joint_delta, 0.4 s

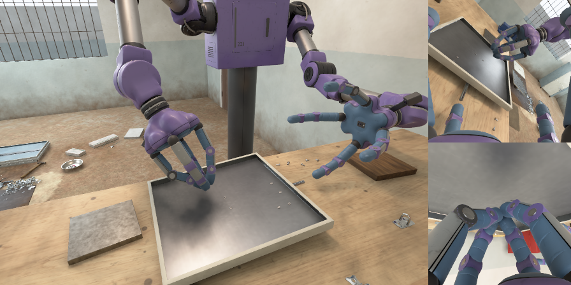R joints -53 141 87 28 30 25, 692 -422 65, 49 39 -78, 3 89 46, 0, tips 0 -6 177, 15 0 181, 0 12 180, -15 0 181. L joints 48 -11 42 108 -97 121, 734 -138 149, 3 -100 -7, 0 -7 100, 195, tips 0 110 179, 110 0 179, 0 -110 179, -110 0 179. Camera 1119 -535 374, -85 28 -44, 33 94 -3

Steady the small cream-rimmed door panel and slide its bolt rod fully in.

R485502496528499473500t500497502i495500497m500498499r505500497 L500500501499500500500m500500500
